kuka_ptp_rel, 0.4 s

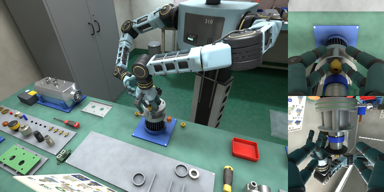R joints 49 66 -90 97 5 55 -44, 408 -126 204, 11 99 0, -99 11 0, 69, tips 19 -43 131, 19 43 131, -19 43 131, -19 -43 131. L joints 96 13 -108 80 -76 75 -2, 478 5 197, -7 -3 -100, 40 -91 0, 32, tips 19 24 131, 19 -24 131, -19 -17 130, -19 17 131. Torso joints 785. Base. Camera 825 423 693, -49 -62 -61, -75 66 -8

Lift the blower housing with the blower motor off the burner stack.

R: PTP_REL {A1 -0.01, A2 0.02, A3 0.00, A4 0.05, A5 0.00, A6 -0.03, A7 -0.02}
L: PTP_REL {A1 0.67, A2 0.31, A3 0.40, A4 0.50, A5 0.38, A6 0.60, A7 0.16}
L: GRIP(32.1)
